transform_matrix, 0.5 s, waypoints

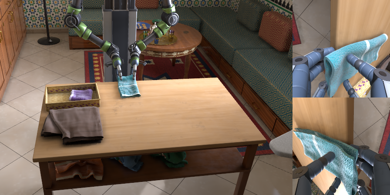R 310 -42 19, 64 15 -76, -77 0 -64, 25, tips 0 -20 144, 12 22 146, -12 22 146. L 310 46 18, 63 -16 -76, 77 -1 64, 22, tips 0 19 144, 12 -21 145, -12 -21 145. Base. Camera 2204 -292 1036, -83 19 -52, 19 98 5
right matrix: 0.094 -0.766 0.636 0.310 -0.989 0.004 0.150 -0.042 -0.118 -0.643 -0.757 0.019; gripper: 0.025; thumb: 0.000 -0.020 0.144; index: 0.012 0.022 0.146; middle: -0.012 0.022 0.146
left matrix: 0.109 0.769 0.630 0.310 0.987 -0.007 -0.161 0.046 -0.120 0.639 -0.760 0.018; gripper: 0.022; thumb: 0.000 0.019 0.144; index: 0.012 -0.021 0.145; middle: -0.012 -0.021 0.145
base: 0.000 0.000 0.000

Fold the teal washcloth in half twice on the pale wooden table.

right matrix: 0.094 -0.766 0.636 0.306 -0.988 0.005 0.152 -0.041 -0.119 -0.642 -0.757 0.022; gripper: 0.026; thumb: 0.000 -0.021 0.146; middle: -0.012 0.021 0.146
left matrix: 0.109 0.769 0.630 0.307 0.987 -0.007 -0.162 0.046 -0.120 0.639 -0.760 0.022; gripper: 0.025; thumb: 0.000 0.020 0.146; index: 0.012 -0.020 0.147; middle: -0.012 -0.020 0.146
